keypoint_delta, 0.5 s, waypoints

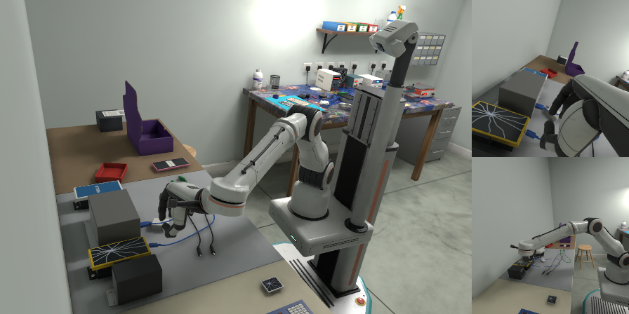R -153 629 823, -40 91 9, -37 -25 89, 5, tips 24 48 154, 25 86 157, 9 63 103, -14 58 93, -31 56 83. Base. Camera 727, 4 44 90, 100 -8 0

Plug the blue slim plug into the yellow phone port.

R492506537527503457531516451t500500500i500500500m500499503r500499501l501499501 B500500500
